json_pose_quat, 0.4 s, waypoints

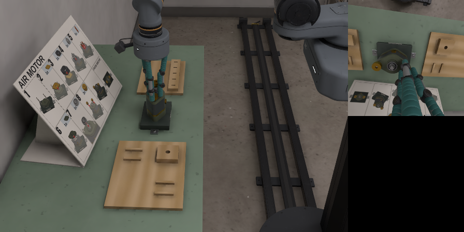R 592 15 110, 0 0 -100, -75 67 0, 22. Base. Camera 457 1156 874, 5 -80 -60, -100 -5 -2
{"arm": {"position": [0.592, 0.015, 0.110], "rotation": [0.000, -0.408, 0.913, 0.001], "gripper": 0.022}, "base": [0.000, 0.000, 0.000]}

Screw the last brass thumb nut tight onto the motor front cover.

{"arm": {"position": [0.592, 0.015, 0.111], "rotation": [0.001, -0.040, 0.999, 0.001], "gripper": 0.016}}
